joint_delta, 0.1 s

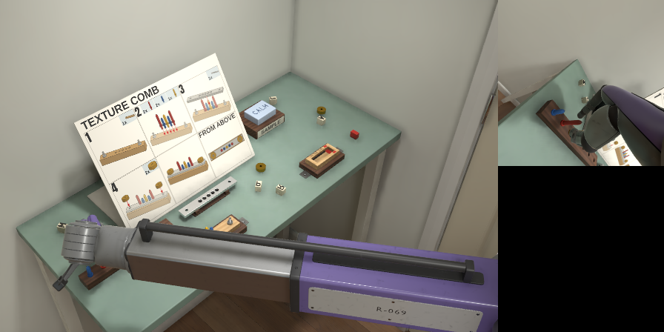R joints -24 87 258 -40 -68 35, 825 216 69, -7 -39 -92, 99 -16 0, 7, tips 15 29 122, 15 66 123, 6 36 86, -8 31 78, -18 32 70. Torso joints 664. Base. Camera 115 638 1030, 43 -59 -68, -81 -59 0

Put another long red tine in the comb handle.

R501495500500506503501t499500500i500500500m500500500r500500499l500500500 B500500500
